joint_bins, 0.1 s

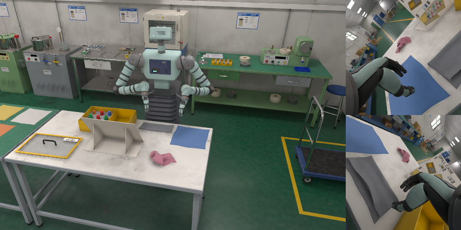R joints 20 33 -58 136 40 -114 95, 294 -74 153, 0 0 -100, 97 25 0, 39, tips 13 13 105, 18 65 105, 3 65 106. L joints -5 40 -22 138 43 -97 67, 318 225 152, 0 0 -100, -100 8 0, 39, tips 12 -14 104, 18 -65 105, 3 -66 105. Torso joints 371. Base. Camera 2186 444 1232, -85 -13 -50, -16 99 1

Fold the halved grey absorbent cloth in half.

129 129 128 127 128 131 127 126 128 128 128 128 128 128 128 128 128 130 126 126 126 127 127 129 125 128 128 128 128 128 128 128 128 128 128 128 128 128
